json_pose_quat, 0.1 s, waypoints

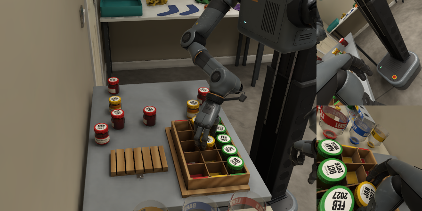R 415 147 84, 0 1 -100, 88 47 0, 59, tips 17 9 124, 27 85 125, 6 85 125, -13 40 66. L 261 441 128, 0 0 -100, 30 95 0, 60, tips 16 -8 124, 27 -85 125, 6 -85 125, -13 -40 67. Camera 956 889 793, -36 -77 -53, -91 42 0
{"right": {"position": [0.415, 0.147, 0.084], "rotation": [0.003, -0.515, -0.857, -0.004], "gripper": 0.059, "thumb": [0.017, 0.009, 0.124], "index": [0.027, 0.085, 0.125], "middle": [0.006, 0.085, 0.125], "ring": [-0.013, 0.040, 0.066]}, "left": {"position": [0.261, 0.441, 0.128], "rotation": [0.002, 0.150, 0.989, 0.000], "gripper": 0.060, "thumb": [0.016, -0.008, 0.124], "index": [0.027, -0.085, 0.125], "middle": [0.006, -0.085, 0.125], "ring": [-0.013, -0.040, 0.067]}}

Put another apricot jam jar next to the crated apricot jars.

{"right": {"position": [0.415, 0.146, 0.099], "rotation": [-0.002, -0.516, -0.857, -0.009], "gripper": 0.061}, "left": {"position": [0.262, 0.441, 0.128], "rotation": [0.004, 0.151, 0.988, -0.001]}}
